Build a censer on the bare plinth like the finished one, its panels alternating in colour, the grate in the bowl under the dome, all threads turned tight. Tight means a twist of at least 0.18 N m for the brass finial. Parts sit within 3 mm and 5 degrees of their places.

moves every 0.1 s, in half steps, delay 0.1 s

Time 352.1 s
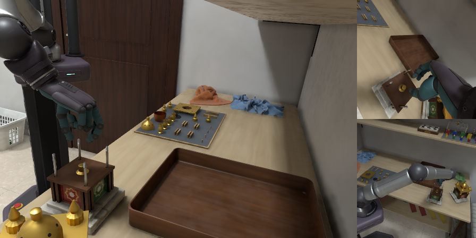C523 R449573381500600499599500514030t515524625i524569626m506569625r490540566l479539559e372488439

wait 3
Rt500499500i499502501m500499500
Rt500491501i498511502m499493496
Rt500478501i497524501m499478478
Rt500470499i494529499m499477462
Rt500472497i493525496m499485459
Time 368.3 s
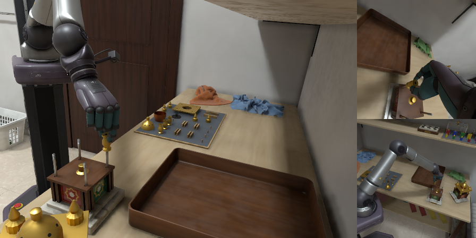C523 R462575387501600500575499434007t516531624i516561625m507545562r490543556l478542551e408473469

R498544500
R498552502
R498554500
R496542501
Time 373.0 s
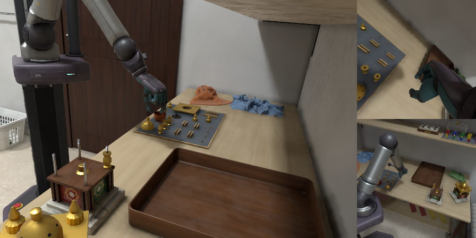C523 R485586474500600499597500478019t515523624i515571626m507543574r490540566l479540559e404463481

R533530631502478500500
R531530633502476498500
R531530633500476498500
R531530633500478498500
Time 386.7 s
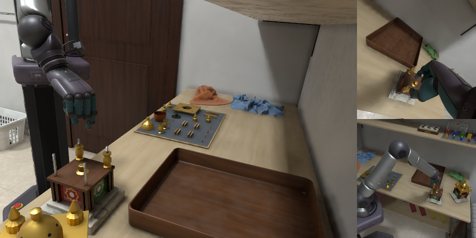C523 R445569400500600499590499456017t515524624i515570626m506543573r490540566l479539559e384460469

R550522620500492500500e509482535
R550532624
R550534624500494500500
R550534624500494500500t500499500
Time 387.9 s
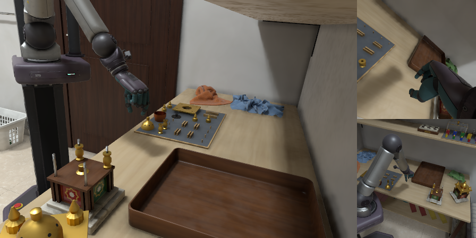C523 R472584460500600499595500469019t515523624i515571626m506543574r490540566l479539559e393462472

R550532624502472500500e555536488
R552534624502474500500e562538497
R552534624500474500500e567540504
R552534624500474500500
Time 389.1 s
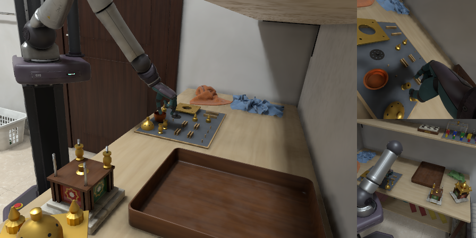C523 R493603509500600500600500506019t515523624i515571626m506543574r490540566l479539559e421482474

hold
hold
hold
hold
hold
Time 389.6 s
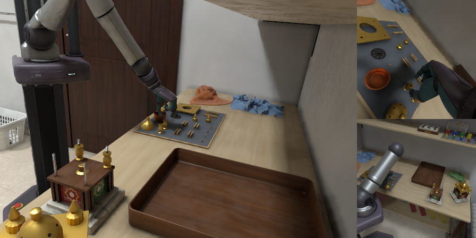C523 R493604509500600500600499506019t515523624i515571626m506543574r490540566l479539559e421483473

hold
R496498499
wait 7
R498508500498500500500
R498518500
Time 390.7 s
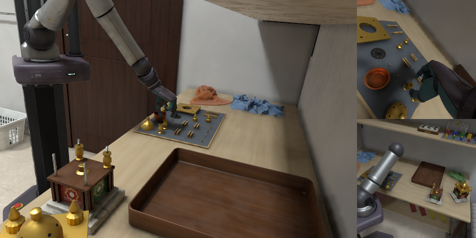C523 R493604509500600500600499506019t515523624i515571626m506543574r490540566l479539559e421483473

R496526501
R496530501e511534480
R496528501e511534480
R498526500e510532482
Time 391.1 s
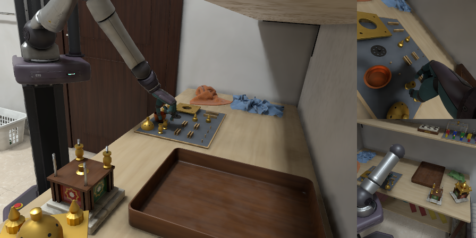C523 R493609509500600499600500506019t515523624i515571626m506543574r490540566l479539559e423488471

R498518500
hold
hold
hold
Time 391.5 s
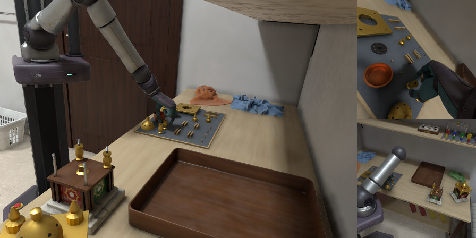C523 R493612509500600499600500506019t515523624i515571626m506543574r490540566l479539559e424491469

hold
Rt500505500i500494500
hold
Rt500505500i500494500
Rt500505500i500494500
Ri500494500
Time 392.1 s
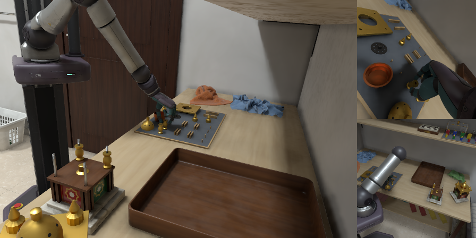C523 R493612509500600499600500506012t515527624i515565626m506543574r490540566l479539559e424491469

Rt500504500i501494500
Rt499500500
Rt500505499i501494498m500500499
Rt501510497i501491496m500500497r500500498l500500498
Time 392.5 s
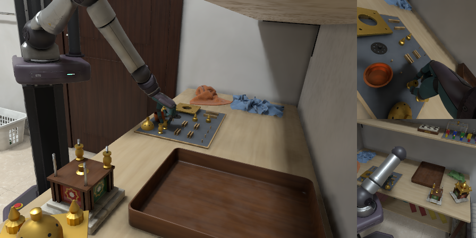C523 R493612509500600499600500506008t515529625i516561626m506543574r490540566l479539559e424491469

Rt501513496i501489496r500500497l501500497
Rm500500497
Ri502488497m500500497r500500497l501501497
R498488500t501511497i502488496m500500497r500500497
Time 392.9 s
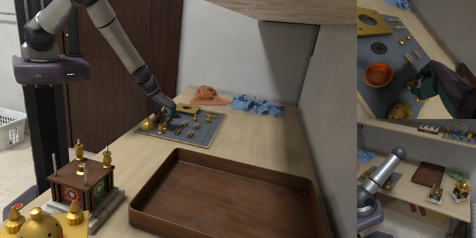C523 R493612509500600499600500506006t515531624i515560626m506543571r490540563l479539557e424491469

R498474500m500500497l500500498
R498460500m500500497r500500497l500500498
R496456501
R496462503m500500497r500501497l500501498
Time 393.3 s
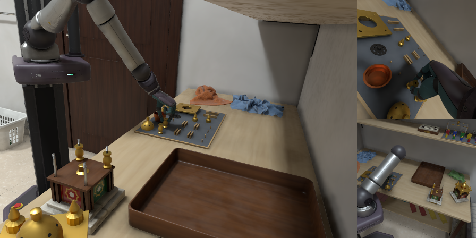C523 R493609509500600499600500506006t515531624i516560625m506544568r490540560l479539554e423488471

hold
R498486502m500500497l500501498
R498494500m500501498r499501499
hold
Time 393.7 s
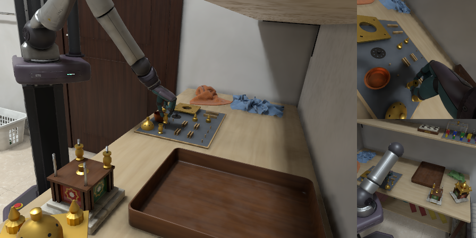C523 R493604509500600500600500506006t515531624i516560625m507544565r490541557l479541552e421483474

hold
R497478494t502511497m500501499r500501499l500501499
R494460485
R485444454500502500500
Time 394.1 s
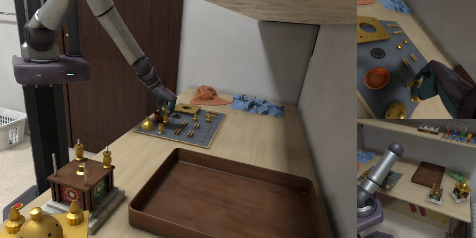C523 R493602508500600499600500506007t516530624i516560625m507545563r490542556l478542551e420480475

R474442421500504500500
R468444389500508500500
R464446374500508500500
R461448370500508500500
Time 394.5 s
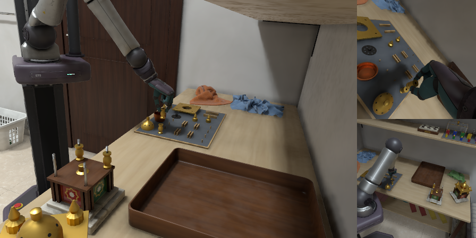C523 R490594496500600499600500503007t516530624i516560625m507545563r490542556l478542550e413473475

R461450370500508502500
R461452368500508502500
R462452366500510500500
R461454366500510500500e467476507
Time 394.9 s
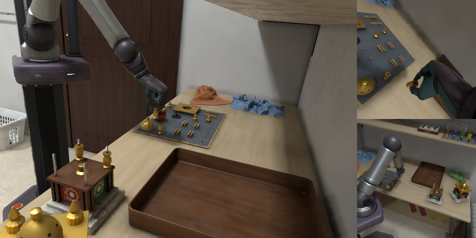C523 R484586474500600500600500498007t516530624i516560625m507545563r490542556l478542550e403465476

R460456364500510500500e472482504
R461458366500508500500e480488501
R462458366500510500500e483494492
R461462366500514500500e486500488
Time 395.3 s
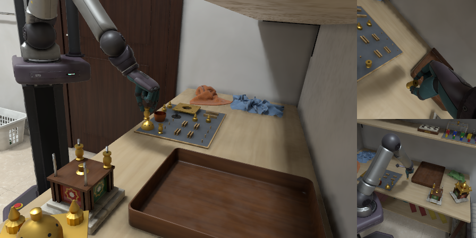C523 R478579452500600500600500493007t516530624i516560625m507545563r490542556l478542550e397462476

R460464364500518500500e490504487
R460466364500524500500e496506486
R460468364500530500500e502510486
R460470364500534500500e506512483
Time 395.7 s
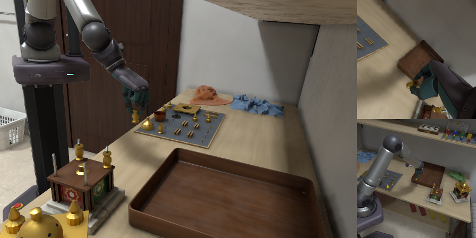C523 R471573427500600500598500480007t516530624i516560625m507545563r490542556l478542550e395462474

R460472362498536500500e511518480
R460472362498536500500e515522478
R460474362498536500500e518528473
R460476362500536500500t500512497r500501500e520534469
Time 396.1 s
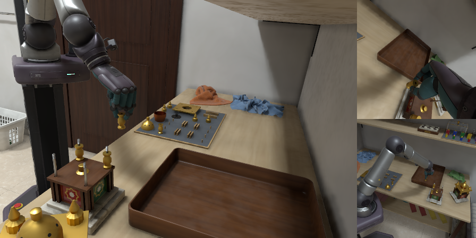C523 R465568404500600500592500461007t516530624i516560625m507545563r490542556l478542550e397465470

R460480362500536500500e523540462
R460482362500536498500e524546458
R462486366498534498500
R465494382498530500500
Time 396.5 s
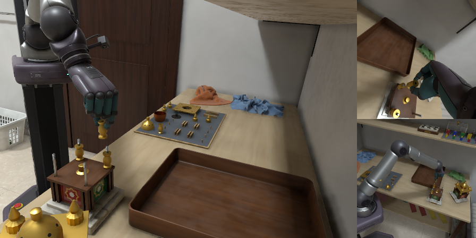C523 R460566384500600501583501445007t515530624i516560625m507545563r490543556l478542550e400470466

R472506401498526500500
R481522436
R489534465
R494528489
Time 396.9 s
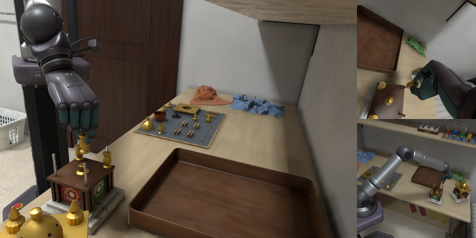C523 R456568368500600500575501434007t515530624i516560625m507545563r490543556l478542550e403478459

hold
hold
hold
hold
hold
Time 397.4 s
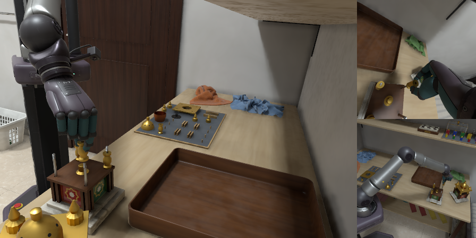C523 R456571367500600500575500434007t515530624i516560625m507545563r490543556l478542550e403480457

hold
R498498502
hold
hold
R498498502
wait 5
R498500500500502500500
R498506500
R498510500
R498512502t502512497i502489497
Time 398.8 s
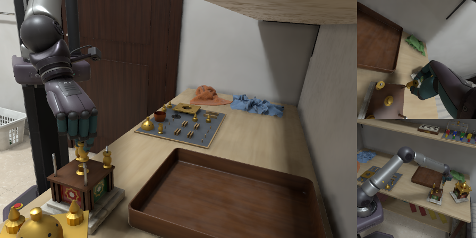C523 R456571367500600500575500433007t515530624i516560625m507545563r490543556l478542550e403481457

R498512502
R498512502
R498510500
R498506500
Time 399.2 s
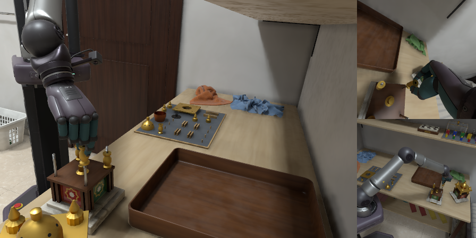C523 R456573367500600500574500433007t516531624i516560626m507545563r490543556l478542550e404481457

hold
hold
hold
R496508501
R496518503
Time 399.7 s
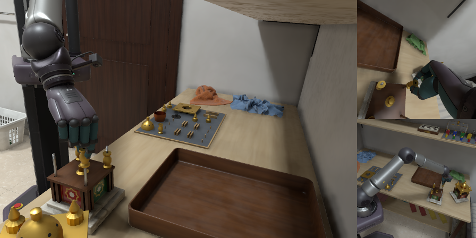C523 R456574367500600500574500433007t516531624i516560626m507545563r490543556l478542550e404482456

R496534503
R498544502
R498554500
R498552500
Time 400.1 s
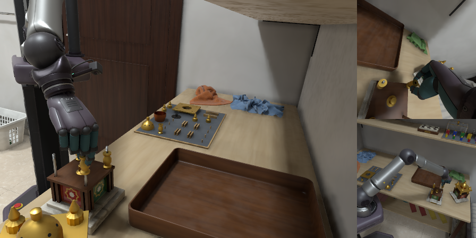C523 R456580367500600500575500433007t516531624i516560626m507545563r490543556l478542550e404484455

R498542500500500498500
R498530502
hold
hold
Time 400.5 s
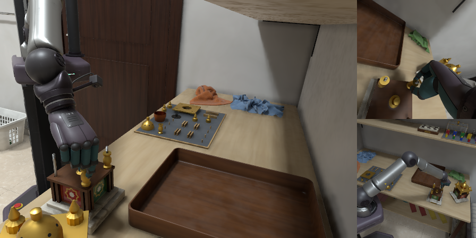C523 R456587367500600500575500433007t516531624i516560626m507545563r490543556l478542550e403487452

hold
Rt501509497i501491497
Rt500503499i500497499
Rt500499500i500501500
Rt500497500i500503500
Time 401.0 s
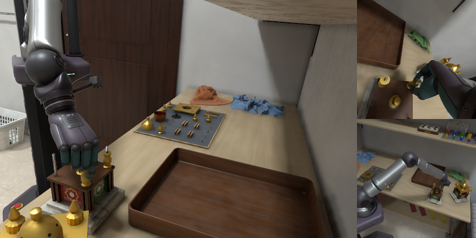C523 R456588367500600500575500433008t516530624i516560626m507545563r490543556l478542550e403488451

Rt500495500i500505500
Rt500492500i500510499m500498503r500498503l500499503
Rt499496500i499507500m500499504r500499503
Ri499504500m500500507r500498506l501498506
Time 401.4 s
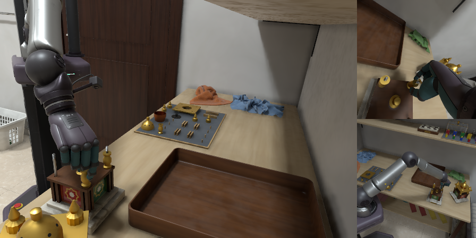C523 R456588367500600500575500433017t516524624i516568625m507544564r490542557l478541552e403488451

Ri499500500m500500506r500499504l501499503
Rt500501500m500500506l500500502
Rm500500502r500500502l500500502
Rm500500502r500500502
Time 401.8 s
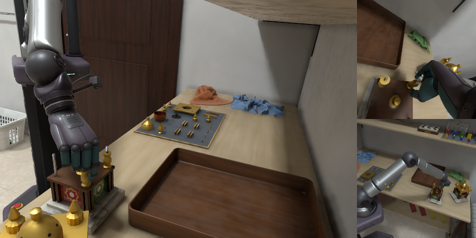C523 R456588367500600500575500433018t515524624i515570626m507544572r490541562l478540556e403488451

Rm499500502r500500502
Rr500500502l500500502
Rr500500502
R498488502m500500501
R498466502r500499501l501500501
R499434504
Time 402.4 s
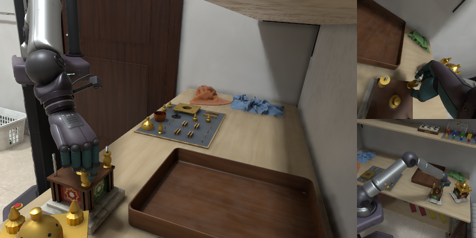C523 R456587367500600500575500433018t515524624i515570626m506544574r490541566l478540559e403487452

R499400506e505458538
R504392526500498500500
R515404559500494500500
R521440592500492500500
